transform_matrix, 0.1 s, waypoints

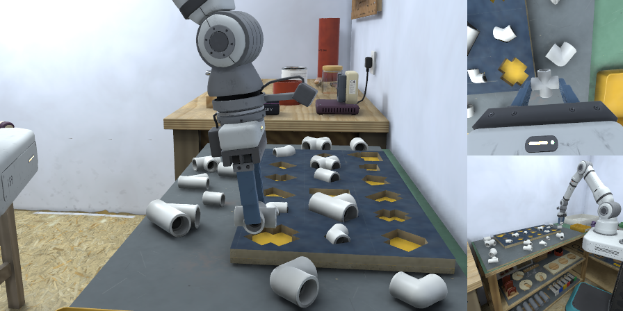R 535 -241 116, 13 -4 -99, -30 -95 0, 55. Base. Camera 404 -880 349, 16 96 -24, 99 -16 -1
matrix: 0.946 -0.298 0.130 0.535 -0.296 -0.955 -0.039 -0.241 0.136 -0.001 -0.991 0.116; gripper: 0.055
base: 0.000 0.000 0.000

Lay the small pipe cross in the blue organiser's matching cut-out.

matrix: 0.914 -0.385 0.126 0.567 -0.381 -0.923 -0.050 -0.226 0.136 -0.002 -0.991 0.116; gripper: 0.046
